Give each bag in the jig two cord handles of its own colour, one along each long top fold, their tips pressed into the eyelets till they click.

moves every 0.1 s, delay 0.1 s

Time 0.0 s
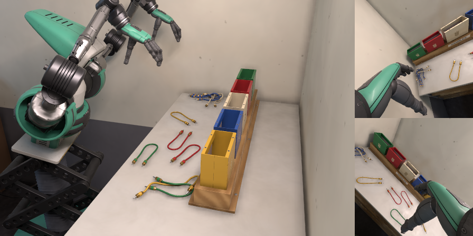C525 R467579540499600500600501494096t515488623i521606624m504606625r487607622l472604602e421570468 L484580639501600501400500506096t515512623i521394624m504394625r487393622l472396602e417591684

hold
R499497500 L499497500
R498490500500500499500e507498502 L498490500500500499500e506497499
R497482501e509493503 L496482500e508492498
R496476501e507486504 L496475500e507485497
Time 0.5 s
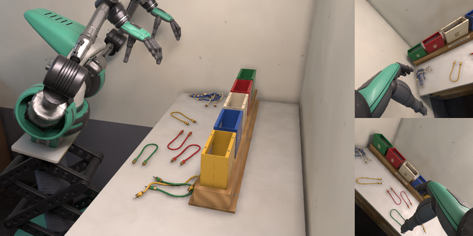C525 R467575540500600500600500494096t515488623i521606624m504606625r487607622l472604602e423569469 L483575639501600500400501507096t515512623i521394624m504394625r487393622l472396602e419589683

R496473500e504483505 L497472500e507481495
R498473500e502482504 L499473500e506480495
R501478500500500500500e499481503 L500478500e502481497
R501480500e498481502 L501480500e500482498
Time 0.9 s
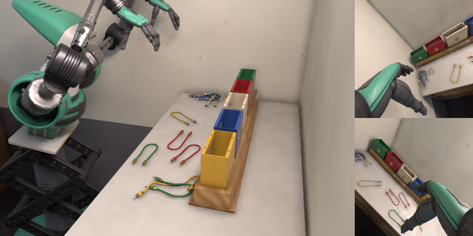C525 R466563540500600500600500494096t515488623i521606624m504606625r487607622l472604602e424561471 L482563639501600500400501507096t515512623i521394624m504394625r487393622l472396602e421581681

R500479500e498481502 L501479500e501481497
R500478500e498481502 L500479500e500481497
R501480500e497481502 L500480500e500482497
R501482500e498483501 L501481500e501484497
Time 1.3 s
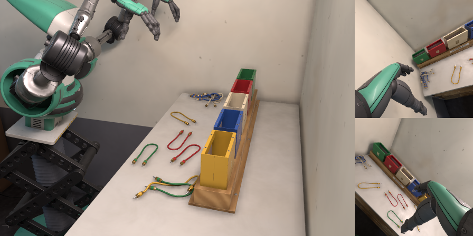C525 R466555540500600500600500494096t515488623i521606624m504606625r487607622l472604602e423553472 L482556640501600500400501506096t515512623i521394624m504394625r487393622l472396602e421573680

R501480500e498482502 L502480500e503483495
R502480500e498482502 L502480500e503483495
R502482500e499483502 L501482499e503485495
R502486500e499485500 L501487499e502487497
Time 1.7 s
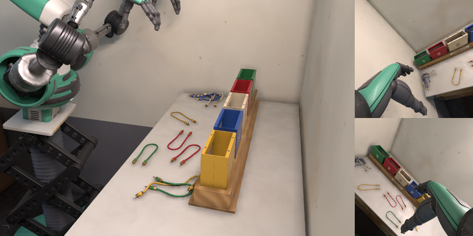C525 R467547540500600500600500494096t515488623i521606624m504606625r487607622l472604602e422546473 L483547639501600500400501507096t515512623i521394624m504394625r487393622l472396602e422566678

R501493500500500501500e501492500 L502493500e504495496
R501499500 L502499500e506501496
L502502500500500501500
hold
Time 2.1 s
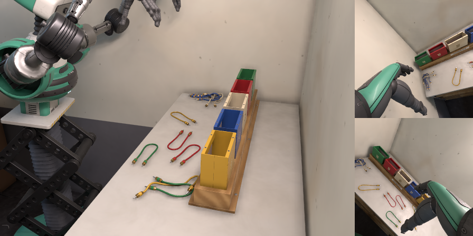C525 R467546540499600500600501494096t515488623i521606624m504606625r487607622l472604602e423544473 L484546639501600500400501506096t515512623i521394624m504394625r487393622l472396602e424566677

R500498500
hold
Lm500501500
Li498500500m500515500r500508501l500501501
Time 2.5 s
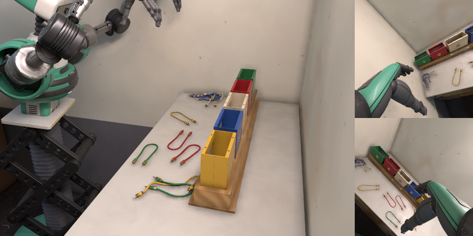C525 R467545540499600500600501494096t515488623i521606624m504606625r487607622l472604602e423544473 L484546639500600500400500506096t515512623i521394624m504394625r487393622l472396602e424566677

Li496500500m500547485r500538496l502520507
Li495500500m501555465r502563471l505552498
Lm502541453r502553450l507562471
Li498500500m502517465r502526452l505541452
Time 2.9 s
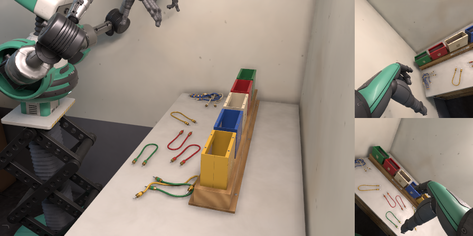C525 R467545540499600500600501494096t515488623i521606624m504606625r487607622l472604602e423544473 L484546639500600500400500506074t515512623i516395624m505452592r489456594l477448599e424566677

Lm501505483r501505473l502514462
Ll500500483
hold
Rm500499500 Lm500500499r500499499l500499498
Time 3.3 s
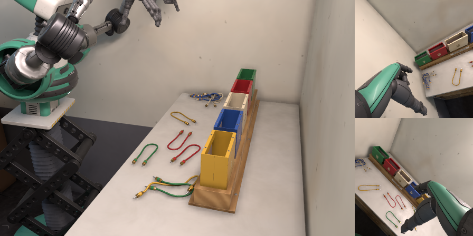C525 R467545540499600500600501494096t515488623i521606624m504606625r487607622l472604602e423544473 L484546640500600500400500506072t515512623i515394624m506457575r490461567l478462561e424566677

Ri498500500m500485500r500492501l500499501 Lr500499499l501499499
Ri496500500m500453485r500462496l502480507 Ll501499499
Ri495500500m501445465r502437471l505448498
Rm502459453r502447450l507438471
Ri498500500m502483464r502474452l505459452
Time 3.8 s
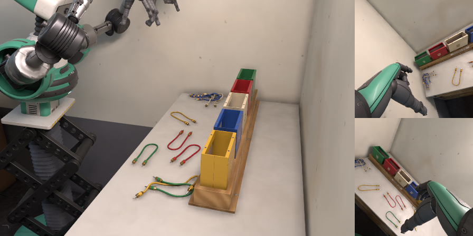C525 R467545540499600500600501494076t515488623i517605624m505553601r488552606l475565607e423544473 L484546640500600500400500506072t515512623i515394624m506456574r490460566l479461560e424566677

Rm501495483r501496473l502486462
Rl500500483
Rm500499499
Rr500500499l500501498
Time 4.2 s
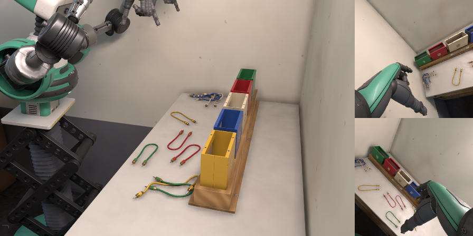C525 R467545540499600500600501494072t515488623i515605624m506543575r490540567l478538561e423544473 L484546640500600500400500506072t515512623i515394624m506456574r490460566l479461560e424566677

R501500501501500500500r500500499l501501499
R502501504503500499500l501501499
R504503508505500499500
R506504511508501499500
R509505514510501499500e501504498
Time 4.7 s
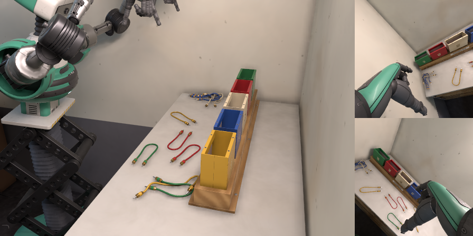C525 R468546542500600506600500494072t515488623i515605624m506543575r490540566l479539560e424545473 L484546639500600500400500506072t515512623i515394624m506456574r490460566l479461560e424566677

R510505517512501498500e499503496
R510505520515501498500e500505496
R511506523518501499500e502508496
R512507525520502500500e503510496
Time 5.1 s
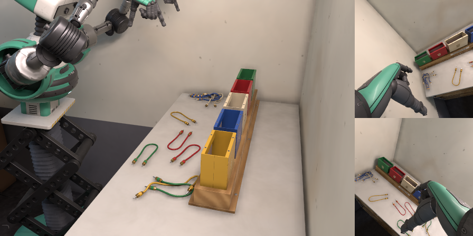C525 R473548551502597524600500492072t515488623i515606624m506543575r490540566l479539560e424547472 L484546640500600500400500506072t515512623i515394624m506456574r490460566l479461560e424566677

R512505527522502500500e502510495
R511504529525502501500e502511495
R510503530527502503500e502511495
R508502531529502505500e502513494
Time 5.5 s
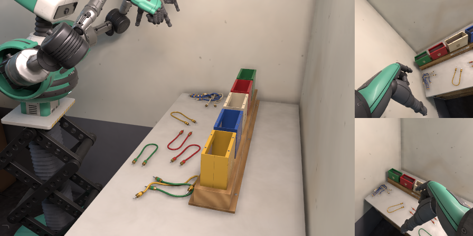C525 R478550565502581558599506489072t515488623i515606624m506543575r490540566l479539560e425551470 L484546640500600500400500506072t515512623i515394624m506456574r490460566l479461560e424566677

R507499531531502506500e502515493
R506497529533502508500e502515494
R504494527535501510500e501514494
R502492524537500513500e500516492
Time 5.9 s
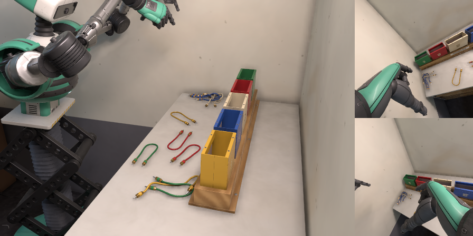C525 R480548578497552585598519492072t515488623i515606624m506543575r490540566l479539560e426557468 L484546640500600500400500506072t515512623i515394624m506456574r490460566l479461560e424566677

R501489521538499515500e501516494
R500487515539499517500e499516493
R499487510540498519500e499518492
R498485504541496520500e499518493
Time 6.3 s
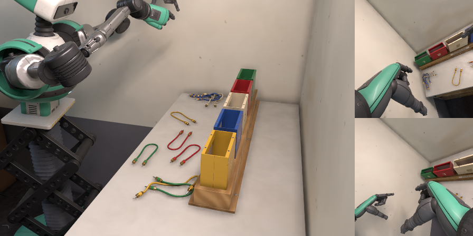C525 R481541586491499600591541509072t515488623i515606624m506543575r490540566l479539560e426563465 L484546640500600500400500506072t515512623i515394624m506456574r490460566l479461560e424565677

R497484498541493522500e500519495
R493479497543490523500e502518497
R490475496544487524500e506520503
R489473494546484524500e510521509
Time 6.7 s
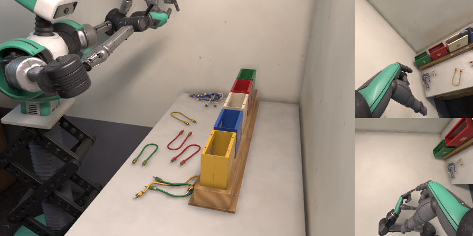C525 R479532585491440579572551547072t515488623i515606624m506543575r490540566l479539560e427571465 L484546639500600500400500506072t515512623i515394624m506456574r490460566l479461560e424566677

R494474487547484524500e511523511
R499480478547483525500e510524511
R505487470547484525500e509524512
R510495464547485524500e508524513
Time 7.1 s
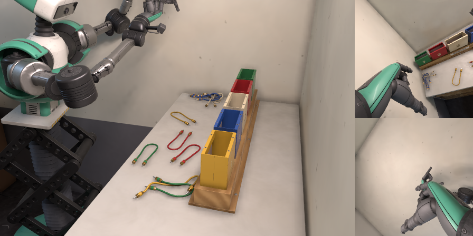C525 R479521576509403524540526588072t515488623i515606624m506543575r490540566l479539560e431580469 L484546640500600500400500506072t515512623i515394624m506456574r490460566l479461560e424566677

R513505460547487523500e507524513
R520515457548488524500e506525513
R536526454551489529500e507527518
R554537457551491535500e508528523
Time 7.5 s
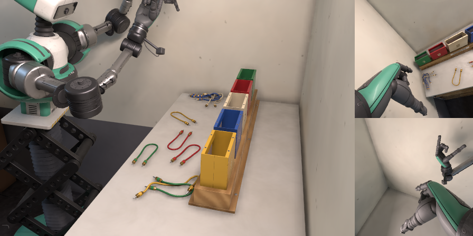C525 R487525556544417465522472593072t515488623i515606624m506543575r490540566l479539560e433590474 L484546639500600500400500506072t515512623i515394624m506456574r490460566l479461560e424566677

R562548464547493538500e508528526
R558558473544495538500e506526526
R548567481542496537500e504525526
R537571488541498536500e502523525
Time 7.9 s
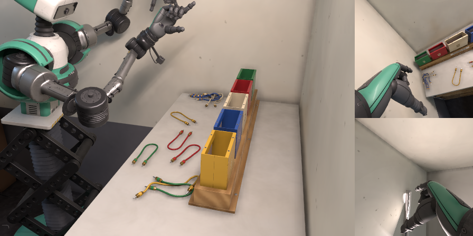C525 R513549541576487436541434563072t515488623i515606624m506543575r490540566l479539560e435601484 L484546640500600500400500506072t515512623i515394624m506456574r490460566l479461560e424565677

R527575495539499535500e501522524
R517574501536500534500e499520522
R507572507533501533500e498520521
R499566511530502531500e497518520
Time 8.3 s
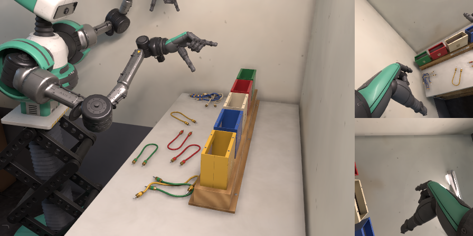C525 R522583540565556449574439527072t515488623i515606624m506543575r490540566l479539560e435610493 L484546640500600500400500506072t515512623i515394624m506456574r490460566l479461560e424565677

R493561514527502529500e496516518
R488555514525503527500e496514515
R485550511522505525500e495513511
R484546506520508523500e495511508
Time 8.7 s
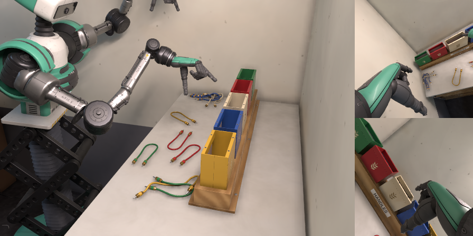C525 R517610547532592477595468505072t515488623i515606624m506543575r490540566l479539560e433617499 L484546640500600500400500506072t515512623i515394624m506456574r490460566l479461560e424566677

R485540501517510521500e495508504
R486535496513511518500e496507500
R488528494509510514500e497505498
R491521495506508510500e497504498
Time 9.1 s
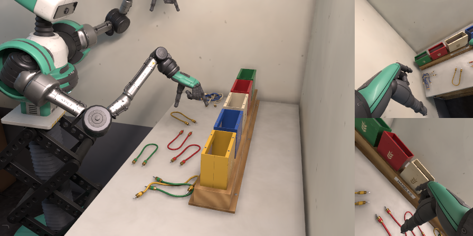C525 R510627547502600496599497487072t515488623i515606624m506543575r490540566l479539560e431620500 L484546640500600500400500506072t515512623i515394624m506456574r490460566l479461560e424566677

R494513496504506507500e498502499
R496507498502504504500e499501500
R498502499
hold
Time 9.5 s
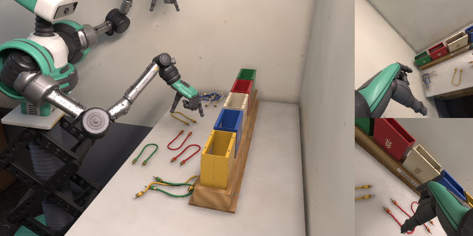C525 R507632546493600501598507479072t515488623i515606624m506543575r490540566l479539560e430621499 L484546639500600500400500506072t515512623i515394624m506456574r490460566l479461560e424566677

R500500500500500500500
hold
R500500500t500502501i500498501 L500499499t500498501i500502501
R499507500t500507502i500493502e499500494 L501498496502502498500t500493502i500507502e498497501
R499516500t500512501i500488501e498500489 L503497492504505495500t500488501i500512501e496494502
R500523499t500513501i500488501e495503491 L506495486506508492500t500487501i500512501e495493502
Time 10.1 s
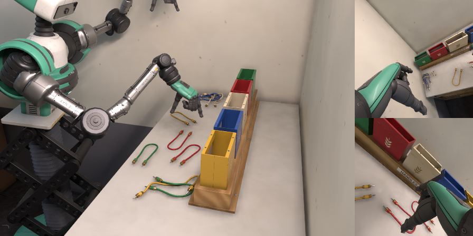C525 R507634546493600501598507479065t515492624i516599626m506543575r490540566l479539560e430621497 L484546639502600502400502508065t515508624i516401626m506456574r490460566l479461560e423564677

R500525499i499492498e493507495 L508494482508511490500i499508498e497493501
R500526500t500505500i499491490 L508494480509512489500i499509490e499494499
R500525500i500489483 L509495480509512489500i500511483
R500519500500500501500t500501496i501490484 L509496480508512488500t500500497i501510484
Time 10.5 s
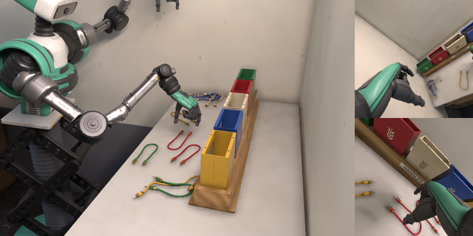C525 R507645546493600501598507479045t515504625i515584620m506543575r490540566l479539560e427624496 L488543632517598513404514524045t515496626i515416620m506456574r490460566l479461560e423562677

R500511500t500506492i502491491 L509497480508512488500t500496493i502509491
R499506500t501511484i502490498 L509497481509512488500t500491486i502510497
R499502500t500510485i501489500 L509497480509512489500t500489484i501511500
Rt501509489i501495500 L509499480508512489500t501489488i501505500
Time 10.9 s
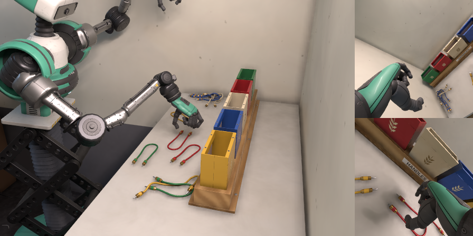C525 R507650546492600501598508479029t516513614i517571608m506543575r490540566l479539560e426625496 L493542624536591521413525543031t516489615i517429607m506456574r490460566l479461560e425563676

Rt501509496i501496500 L509500480508512489500t501490494i500504500
Rt501511499i500498500 L510500481509512488500t501490498
Rt500503500i500497499 L509501481509512488500
Rt500508497i501489495m500500498r500500498l500500498 L509502481508512489500t501493498i502510496m500500498r500500498l500500498
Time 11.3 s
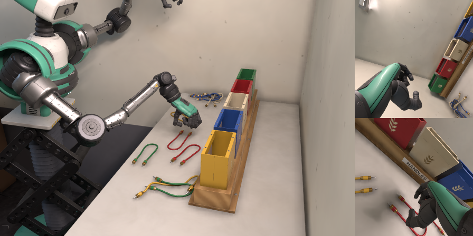C525 R507650546492600501598508479015t517525607i518566608m506543575r490540566l479539560e426625496 L498541616554581524427531561016t517476607i517434608m506456574r490460566l479461560e426565675

Rt500500499i500499500m500501500r500500499l500499500 L509502481508512489500t501500500i500501500m500500501r500501500l500500499
Rt501503500i500502501r500500501 L510503481509512489500t501498500m500500501r500500501
Rm500500501r500500501l500500501 L510503482509512488500t500497499i500501500m500500501r500500501
L510505482508512488500t501488495i502511494m500500497r500500497l500500498
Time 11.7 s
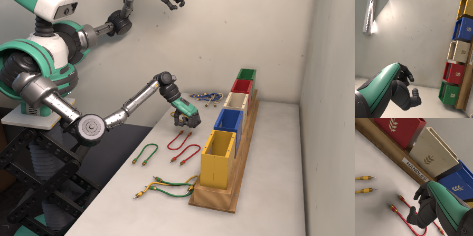C525 R507650546492600501598508479011t517528606i518564607m506544574r490540566l479539560e426625496 L503542608570568523444532576011t518472606i518436607m506457575r490460566l479461559e427568675

Rt500501500 L509505482508512489500t500500501i500498500m500500499r500500499l500500501
L509506482509512489500t500503502m500500501r500500501
L510506482509512488500
L510507482509512488500
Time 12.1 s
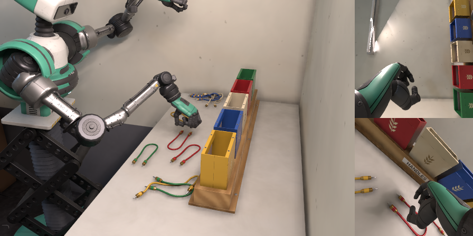C525 R507650546492600501598508479010t518529606i518565608m506543574r490540566l479539560e426625496 L508543600583552518463529588009t518470606i518436607m506457574r490460566l479461560e428572675

L510508482508512489500
L510508483508512489500i500500501
L510509483509512489500
L510509483509512488500
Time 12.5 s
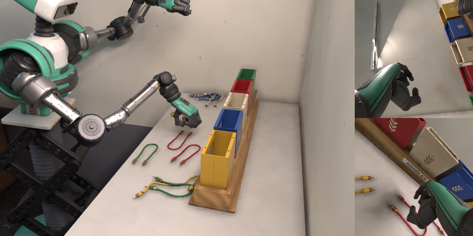C525 R507650546492600501598508479010t518529606i518565608m506543574r490540566l479539560e426625496 L513546592593536509483521596011t518471606i518435608m506457574r490460566l479461560e429575674

L510509484509512488500
L510510484508512489500
L510510485508512489500
L508508487507510490500
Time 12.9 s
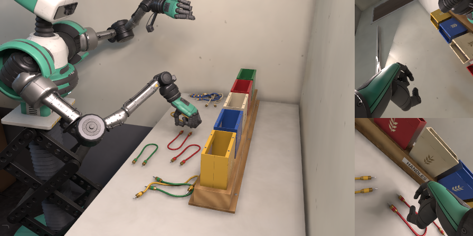C525 R507650546492600501598508479010t518529606i518565608m506543574r490540566l479539560e426625496 L517550585598520496502510600011t518471606i518435608m506457574r490460566l479461560e430578673

L507507490506508493500
L504505492504506495500
L503503495503504496500
hold
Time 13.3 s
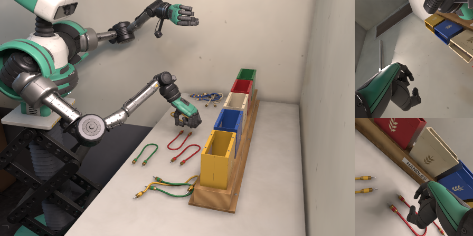C525 R507650546492600501598508479010t518529606i518565608m506543574r490540566l479539560e426625496 L520552580598511487513501599011t518471606i518435608m506457574r490460566l479461560e431579672

hold
hold
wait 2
R503506504
R506512509501500499500
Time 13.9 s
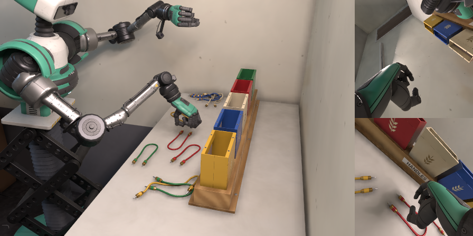C525 R507650546493600501598508479010t518529606i518565608m506543574r490540566l479539560e426625496 L520552580598510486514500599011t518471606i518435608m506457574r490460566l479461560e431579672

R507518511 L500500500
R506520510500501499500
R504519506
R501516503
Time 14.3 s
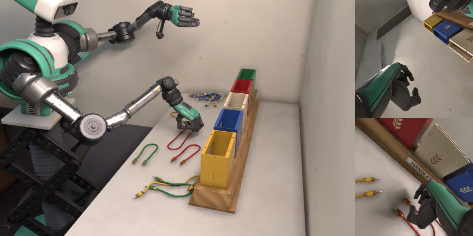C525 R510658551493600502597507478010t518529606i518565608m506543574r490540566l479539560e426627500 L520552580598510486514500599011t518471606i518435608m506457574r490460566l479461560e431579672

R500512501
R500508500
R500504500
hold
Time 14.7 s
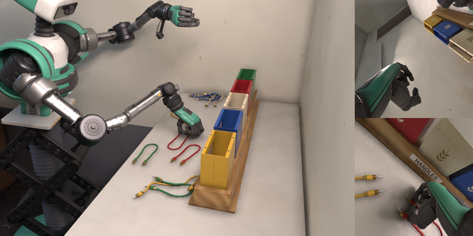C525 R510662551494600502597507478010t517529606i518565608m506543574r490540566l479539560e425627500 L520552580598510486514500599011t518471606i518435608m506457574r490460566l479461560e431579672

hold
R499502500t501504500i500496500
hold
R499501500t500504500i500495500
